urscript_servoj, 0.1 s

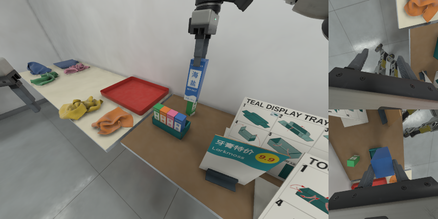R joints 120 14 -102 53 -60 110 -18, 508 -118 1241, -12 -1 -99, -85 52 10, 46. L joints 124 82 -97 112 -74 113 -117, 336 386 1167, 0 0 -100, 50 -87 0, 75. Torso joints 471. Base. Head 0 40. Camera 127 0 1353, 76 0 -65, 0 -100 0
servoj([2.1023, 0.2478, -1.7833, 0.9244, -1.0389, 1.9168, -0.3227]) # right
rq_move(148) # right
servoj([2.1655, 1.4227, -1.6850, 1.9501, -1.3000, 1.9758, -2.0409]) # left
rq_move(82) # left
set_torso([0.471])
set_base([0.000, 0.000, 0.0000])
set_head([0.0000, 0.6995])

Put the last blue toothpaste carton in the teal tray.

servoj([2.1067, 0.2507, -1.7819, 0.9344, -1.0369, 1.9170, -0.3156]) # right
rq_move(160) # right
servoj([2.1686, 1.4300, -1.6824, 1.9569, -1.2998, 1.9775, -2.0404]) # left
set_base([0.032, -0.001, -0.0613])
